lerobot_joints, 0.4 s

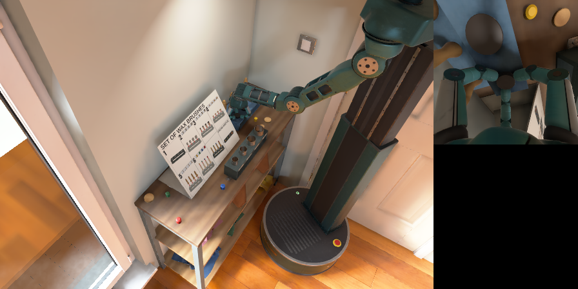R joints 61 29 52 -35 -58 -117, 269 -461 57, 0 0 -100, 36 93 0, 31, tips 0 -24 136, 21 12 136, -20 12 136. Torso joints 841. Base. Camera 915 521 1233, -30 -56 -77, -89 46 1
{"j1.pos": 61.5, "j2.pos": 29.1, "j3.pos": 51.6, "j4.pos": -35.3, "j5.pos": -57.6, "j6.pos": -117.2, "grip.pos": 21, "thumb_x.pos": 0.0, "thumb_y.pos": -23.8, "thumb_z.pos": 136.0, "index_x.pos": 20.7, "index_y.pos": 12.0, "index_z.pos": 136.3, "middle_x.pos": -20.5, "middle_y.pos": 11.8, "middle_z.pos": 136.3, "t1.pos": 841.2, "forward.pos": 0.0, "left.pos": 0.0, "turn_left.pos": 0.0}

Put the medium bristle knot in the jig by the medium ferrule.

{"j1.pos": 61.5, "j2.pos": 29.1, "j3.pos": 51.5, "j4.pos": -35.3, "j5.pos": -57.5, "j6.pos": -117.2, "grip.pos": 8, "thumb_x.pos": 0.0, "thumb_y.pos": -18.0, "thumb_z.pos": 132.4, "index_x.pos": 10.6, "index_y.pos": 5.8, "index_z.pos": 130.3, "middle_x.pos": -9.9, "middle_y.pos": 5.7, "middle_z.pos": 130.4, "t1.pos": 841.2, "forward.pos": 0.0, "left.pos": 0.0, "turn_left.pos": 0.0}
